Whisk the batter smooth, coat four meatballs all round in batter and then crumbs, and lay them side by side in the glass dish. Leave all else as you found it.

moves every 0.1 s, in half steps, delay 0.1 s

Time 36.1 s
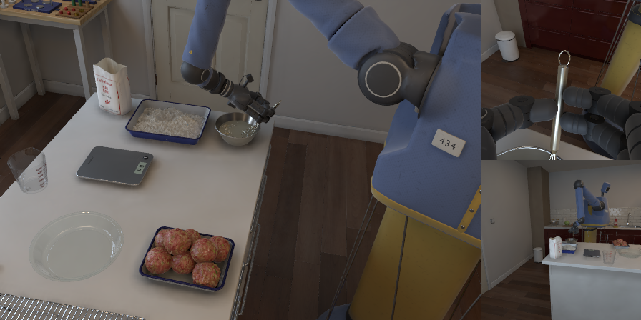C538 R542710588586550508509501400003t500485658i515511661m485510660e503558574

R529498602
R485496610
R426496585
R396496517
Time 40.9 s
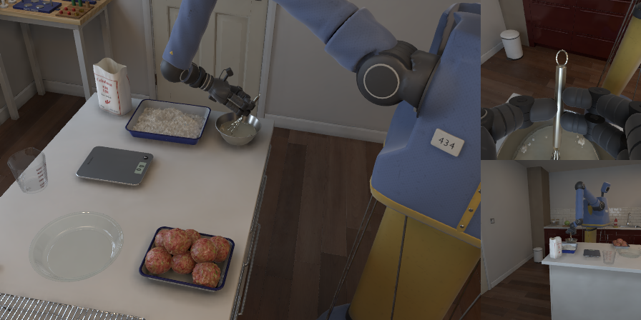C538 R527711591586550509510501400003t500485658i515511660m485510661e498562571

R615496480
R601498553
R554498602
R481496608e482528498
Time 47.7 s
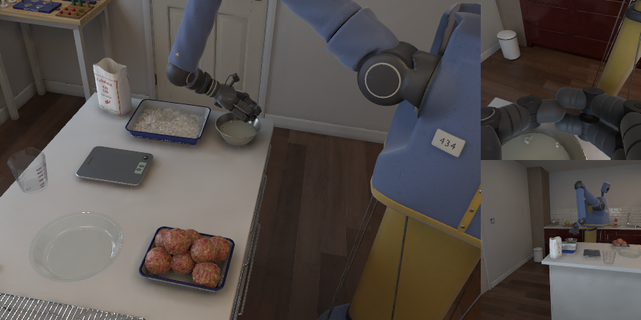C538 R530710588586550508509500400000t500494655i515504658m485503658e500562572

Rt500503498i500497499m500497498
Rt500499500i500500501m500501500
Rt500496502i500503502m500503501
hold
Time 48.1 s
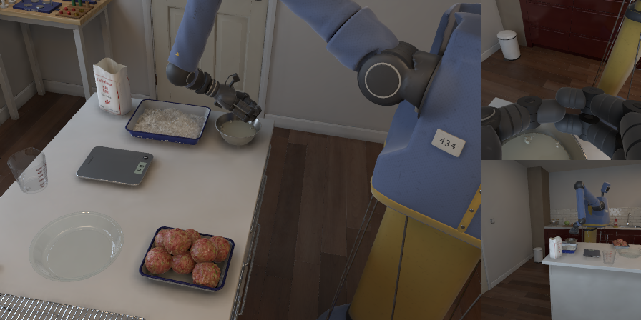C538 R530710588586550508509500400000t500492656i515505659m485505659e500562572

hold
R501498501
R504498513500500506500t500498501i500503501m500503501
R507498529499500514500t500490501i500512501m500511501
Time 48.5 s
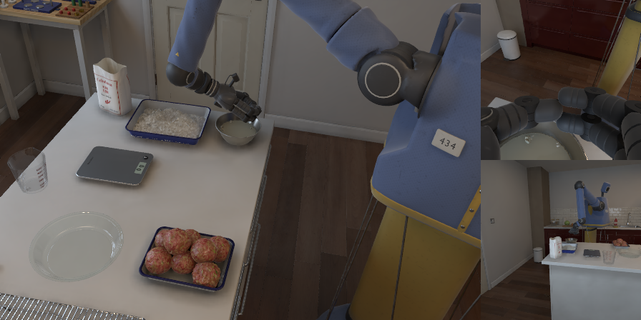C538 R530711589586551508509500400000t500490657i515507660m485507659e500561572

R511496553498500527500t500482501i500519501m500519501
R511494574497500535500t500481501i500519500m500519500
R512494587497500541500t500488502m500514500
R514496591496500542500
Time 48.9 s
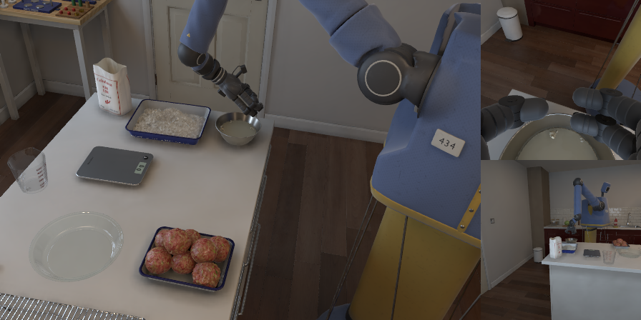C538 R531711603572569507509501400032t500471659i515526660m485526660e514547577

R512496590496500542500t500499501
R511496582497500541500t500500499e600456549
R509496560497498532500e582472541
R507496537498498521500
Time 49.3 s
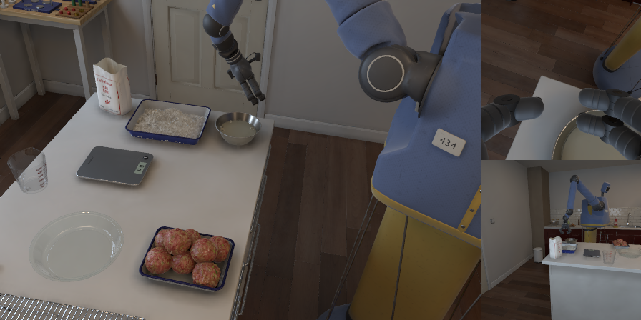C538 R533712620551586504509499400036t500470659i515528660m485529660e534537586

R504496516501500510500
R500496503501500504500
hold
hold
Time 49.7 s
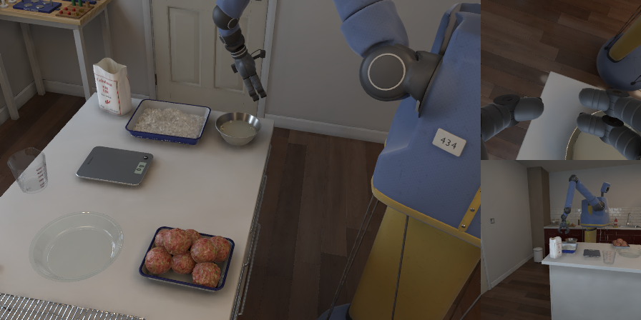C538 R533712623547588504509500400036t500470659i515528660m485529660e539535588

hold
hold
R500498497
R499498496
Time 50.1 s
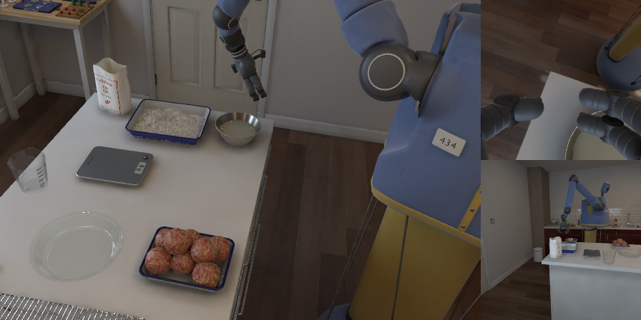C538 R533712623546588504509500400036t500470659i515528660m485529660e539535588

hold
hold
R500496497
hold
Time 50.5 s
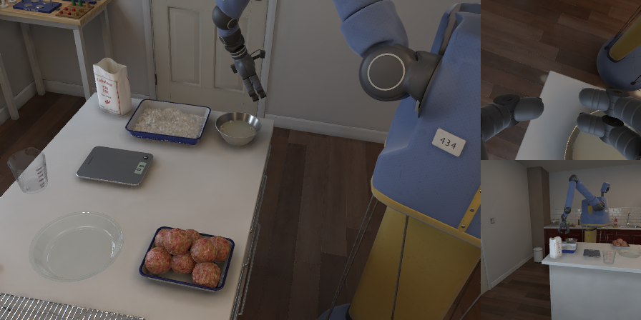C538 R533712623547588504509500400036t500470659i515528660m485529660e538535587

B499500500
B495498501
B489497503
B484495504
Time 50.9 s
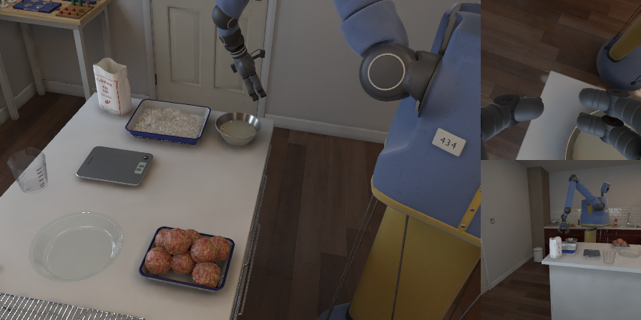C538 R533711624547588505510500400036t500470659i515528660m485529660e539535589

B479493505
B473491506
B467490507
B463489508
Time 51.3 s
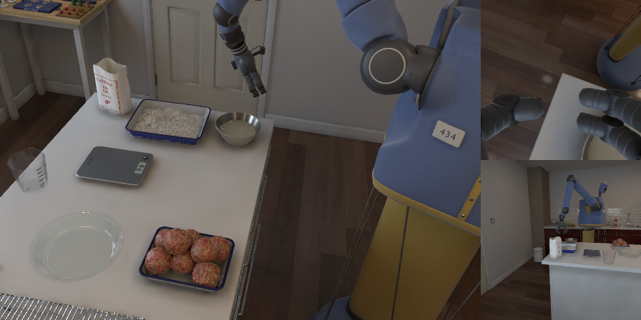C538 R534712633547588505511500401036t500470659i515528660m485529660e540535598

B459487509
B454486510
B450484511
B447483512
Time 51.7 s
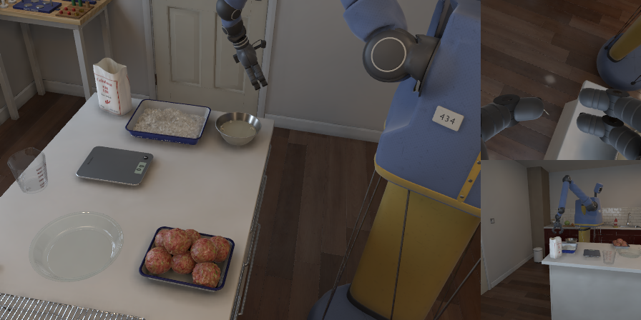C538 R535711648546588507514500401036t500470659i515528660m485529660e542535614

B443482512
B440481513
B438480514
B437480514
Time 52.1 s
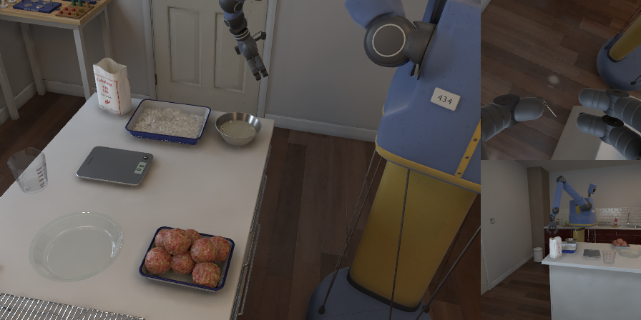C538 R536712669546588508518500402036t500470659i515528660m485529660e545535635

B435480514
B434479515
B434478515
B434479514
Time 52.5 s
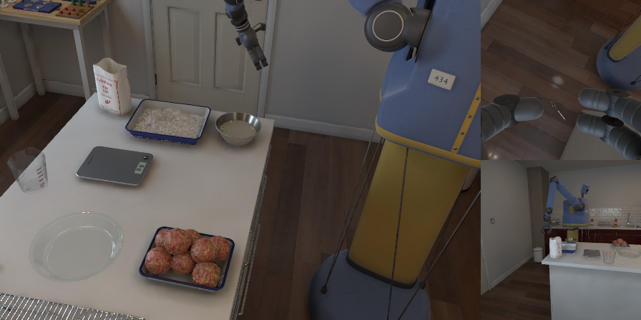C538 R536711692545588510523500403036t500470659i515528660m485529660e547535658

B434479514
B435479514
B437480514
B440481514
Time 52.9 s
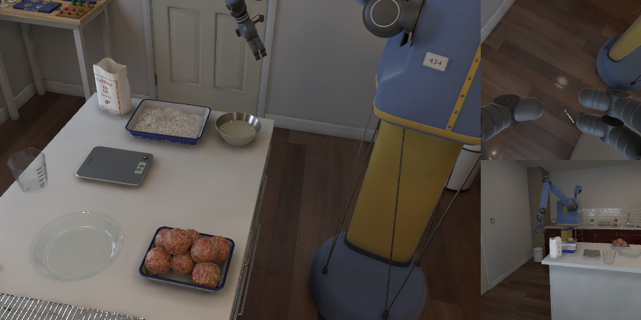C538 R536712715545588512527500404036t500470659i515528660m485529660e547535681

B442481513
B444482512
B447484512
B452485511
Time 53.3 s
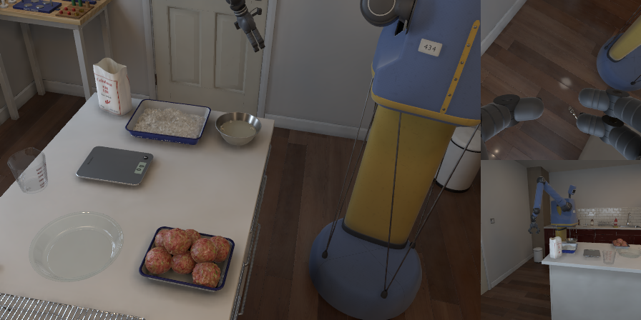C538 R534712734545588514530500405036t500470659i515528660m485529660e547535700

B456486510
B460487509
B464489508
B469491506
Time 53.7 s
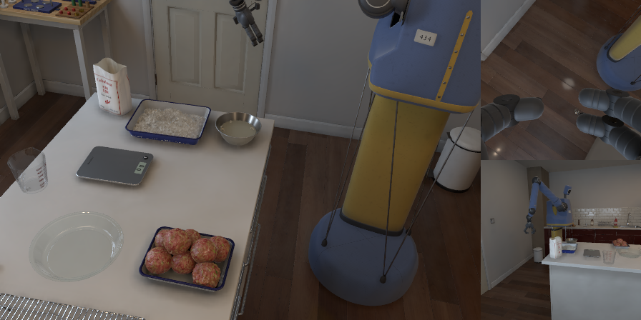C538 R533712748544588515533500406036t500470659i515528660m485529660e547535715

B475492505
B480494505
B486496503
B491497502
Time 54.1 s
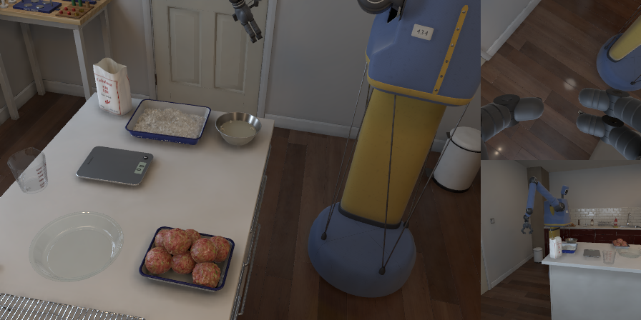C538 R532712755544588516534500406036t500470659i515528660m485529660e546535722

hold
hold
hold
hold
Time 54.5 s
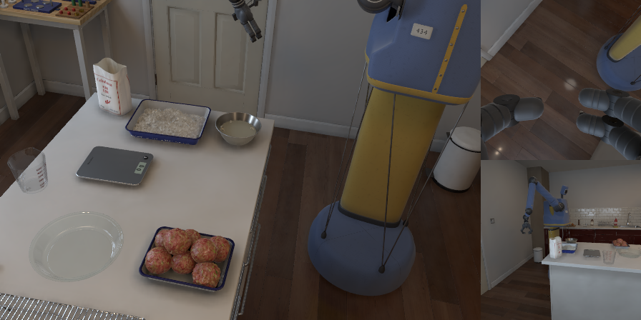C538 R532712756544588516534500406036t500470659i515528660m485529660e546535723

hold
hold
R501502499
R501510499e490524501
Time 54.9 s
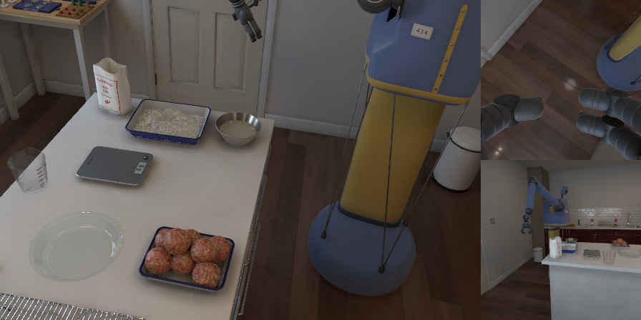C538 R532712756544588516534500406036t500470659i515528660m485529660e546535723

R502520496e492534500
R502526496e492540497
R501532499e490546498
R501542499e489554502
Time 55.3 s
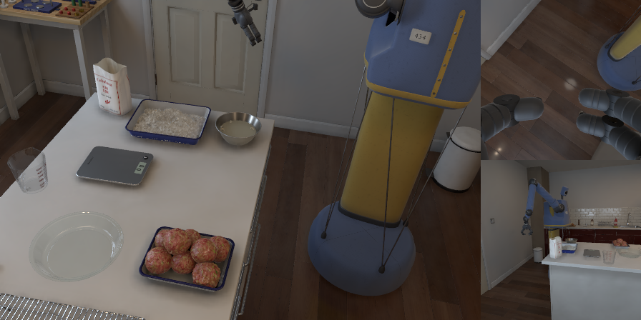C538 R532718756544588516534500406036t500470659i515528660m485529660e546542723

R501550499e486560502
R501548499e486560502
R501542499e489554500
R501540499e490552501
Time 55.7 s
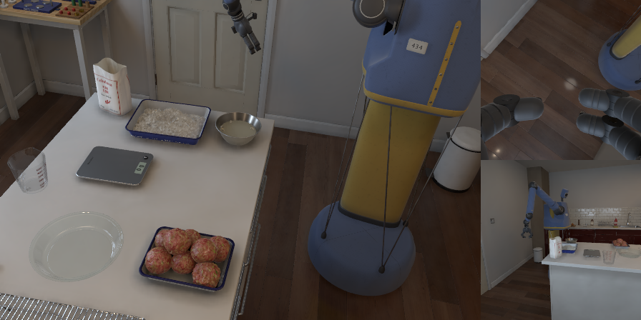C538 R532729756544588516534500406036t500470659i515528660m485529660e545552723

R503536497e492550500
R502538496e492550500
R501540499e490552501
R501538499e490552501
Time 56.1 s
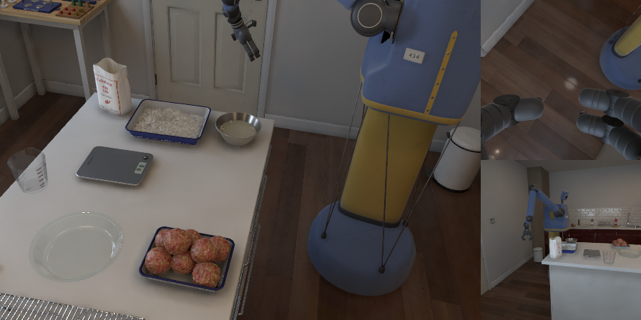C538 R532738756544588516534500406036t500470659i515528660m485529660e545561724

R501536499e492548500
R501534499e492548500
R501534499e492548500
R500538497e489552500
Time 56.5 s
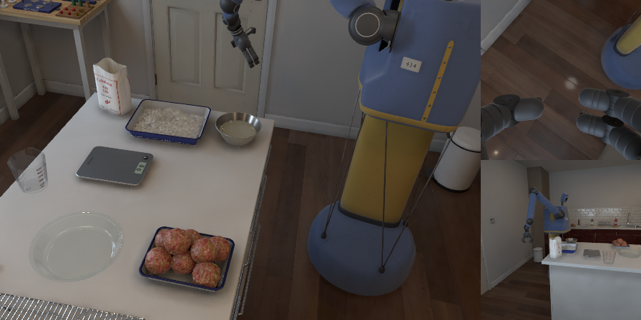C538 R532746756544588516534500406036t500470659i515528660m485529660e545569723

R501540499e489552500
R501538499e492550500
R501538499e492550500
R501536499e492550500
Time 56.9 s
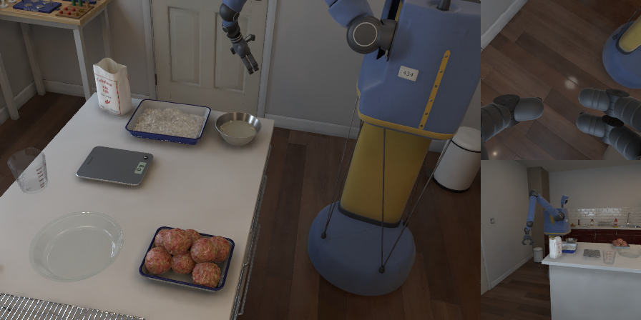C538 R532755756544588516534500406036t500470659i515528660m485529660e545578723

R501538499e490552501
R501536499e492550500
R503538497e492550500
R500538497e492550500
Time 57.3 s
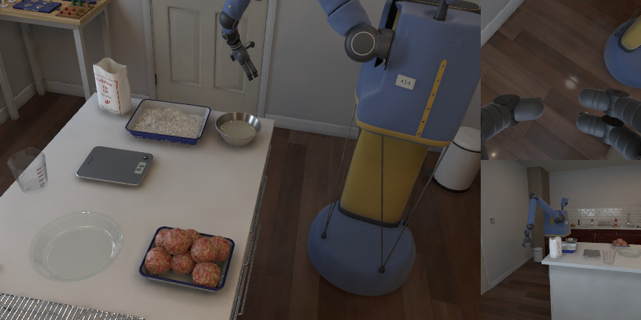C538 R532764756544588516534500406036t500470659i515528660m485529660e545587723

R500540497e490552501
R501538499e492550500
R501538499e492552500
R501540499e490554501
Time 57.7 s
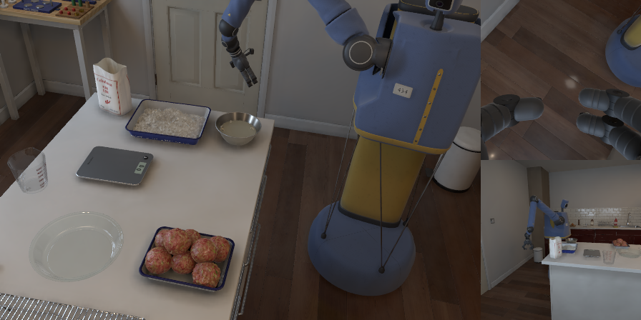C538 R532773756544588516534500406036t500470659i515528660m485529660e545596723

R501538499e490552501
R501536499e492548500
R501532499e494546500
R501526499e497542497
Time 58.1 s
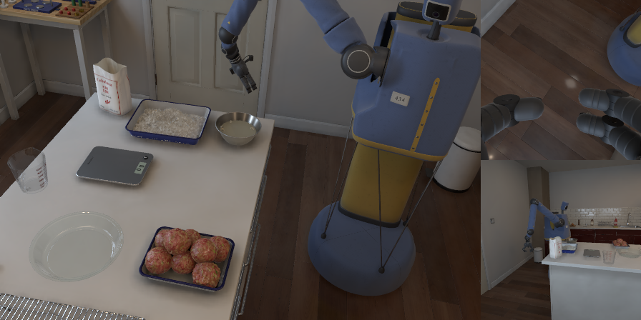C538 R532781756544588516534500406036t500470659i515528660m485529660e545605723

R501516499e496532498
R501506499e492522500
R501500499
hold
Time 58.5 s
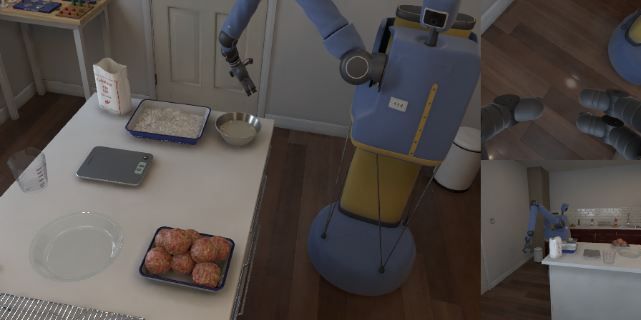C538 R532784756544588516534500406036t500470659i515528660m485529660e546607723

hold
hold
R502510493500498500500t500504500i500496500m500496500
R503526486499496501500t500503499i500498499m500498499
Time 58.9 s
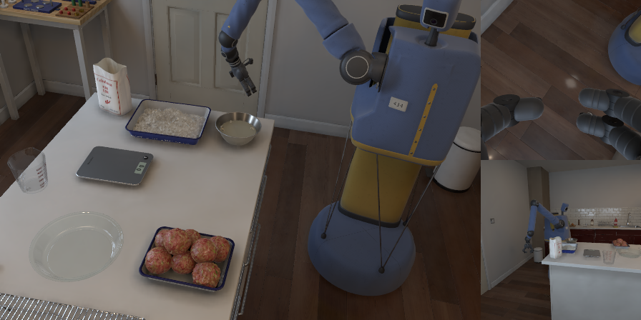C538 R532785755544588516535500406035t500471659i515528660m485528660e545608723

R504548475500494503500t500503500i500497500m500497500
R501566466500490506500t500503499i500498499m500498499
R502586455498486507500t500506497i500495498m500495498
R505600449497484506500t500499500i500499500m500499500
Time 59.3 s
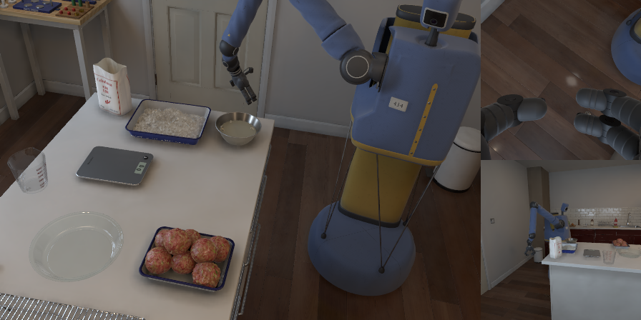C538 R532799749540590518541500409027t500475658i515524659m485525659e539617725

R505610444497484506500t500502499i500497499m500497499
R503612445497484508500t500497502i500502502m500501502e442596505
R503612445497484508500t500499501m500501501e443598501
R503610445497484508500i500502501e439602491
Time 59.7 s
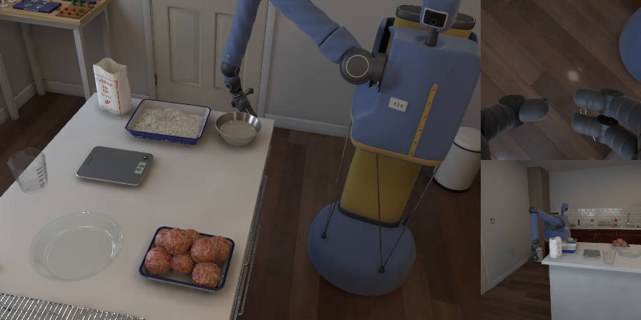C538 R533824737534592520552500414027t500475658i515524660m485524660e527636725

R505610444496482507500e437604479
R503610445496482507500e439608472
R503612445496484507500e440612465
R505610446496484507500e443612460
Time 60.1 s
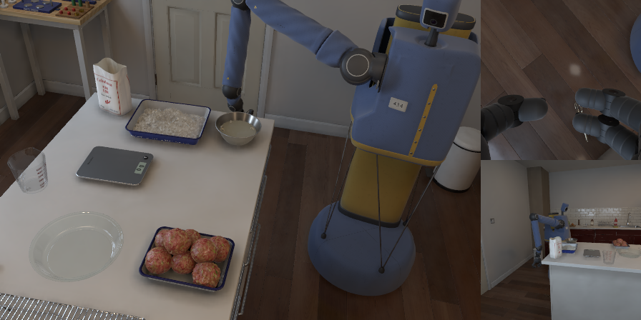C538 R533848726528594521562499422028t500474658i515524660m485524660e514658720

R505610446496482507500e447616451
R506612445496482507500e451614447
R505612444494484508500
R503610445494484508500
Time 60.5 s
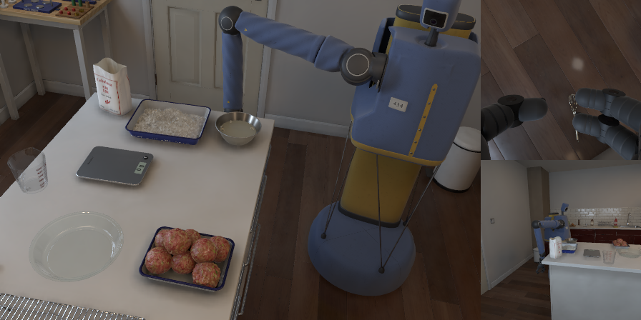C538 R534873714521595521572499430028t500474658i515524660m485524660e504682709

R503610448496484507500
R506610448494484505500
R505610446494482505500
R505610446494482505500
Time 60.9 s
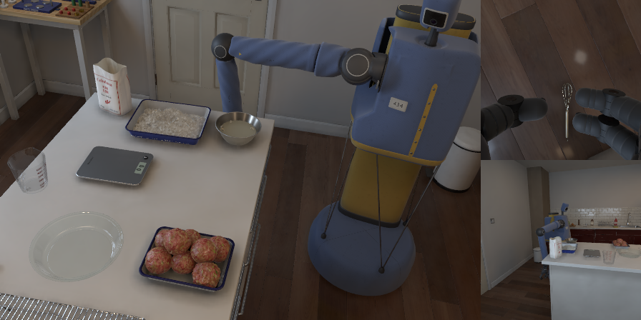C538 R534898702515597519580499440028t500474658i515524660m485524660e499706695

R505610446494484505500
R503606448494484505500e503612429
R503592456494486505500
R503574462494488505500
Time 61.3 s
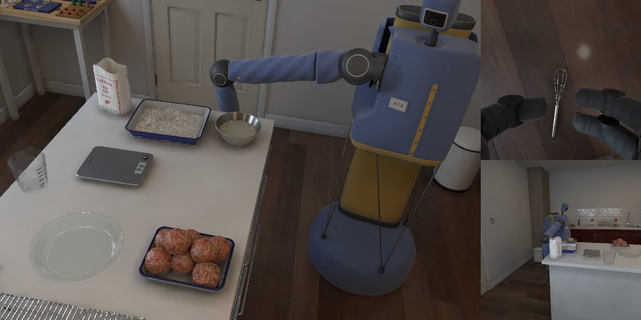C538 R534921691511598517586499449028t500474658i515525660m485524660e499729681

R502552476496492504500
R501532483497496503500
R500514494
hold
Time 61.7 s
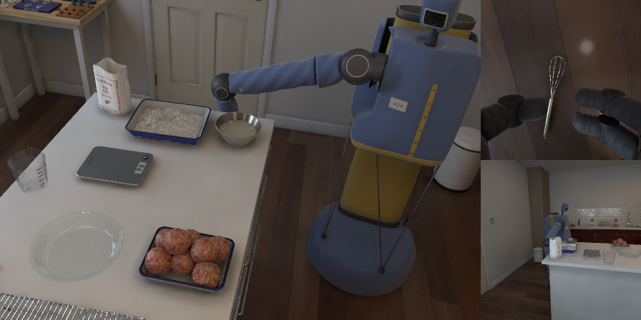C538 R535929688509598515588500453028t500474658i515525660m485524660e501737677

hold
R500496500
R500496500500498500500
hold
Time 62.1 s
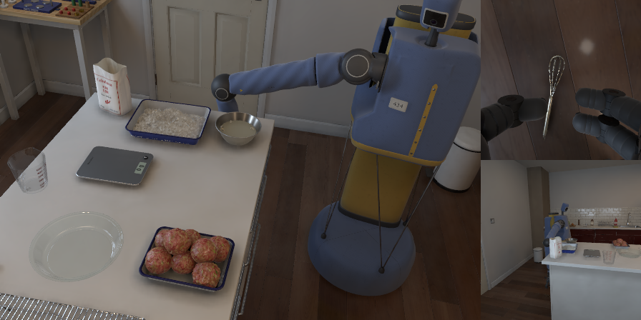C538 R535929688508598515588500453028t500474658i515525660m485524660e501737677

R499504499
R496514496499502501500
R488530490496504504500
R481548485494506505500
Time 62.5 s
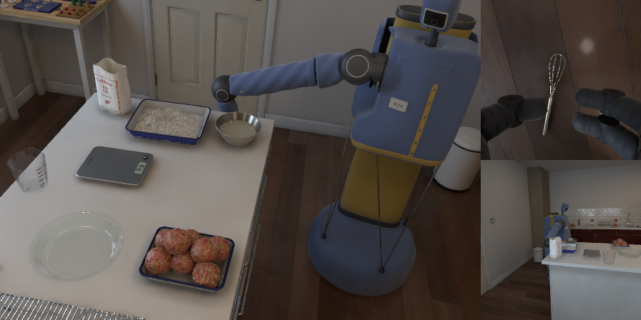C538 R533933687508599514588500452028t500474658i515525660m485524660e502740676

R477564478493506504500
R474570478491506505500e525568474
R473570476490508507500e528570474
R474570478490508507500
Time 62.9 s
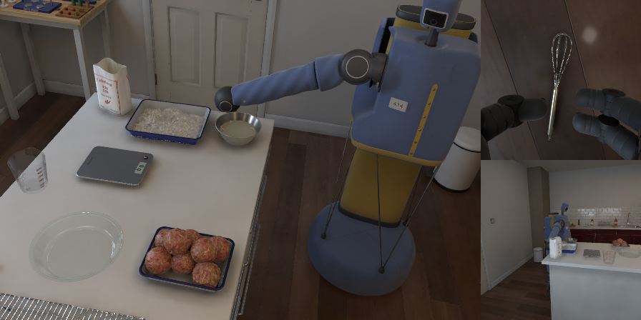C538 R528948682505600508585500448028t500474658i515525660m485524660e506753671

R474570478491506505500
R478566479493506507500
R481560485494504505500
R489552491496502504500
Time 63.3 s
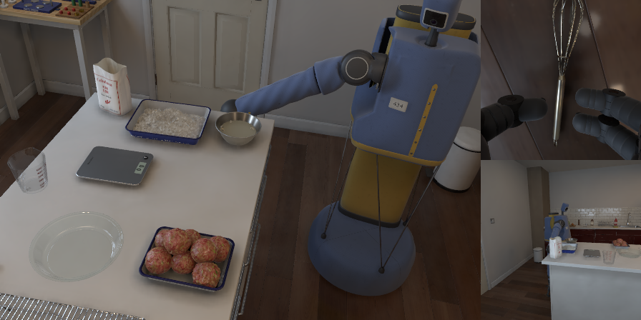C538 R522963677502600503583499444028t500474658i515525660m485524660e514767669

R493538496
R500524497
R501510499e513520491
R501502501e507512490
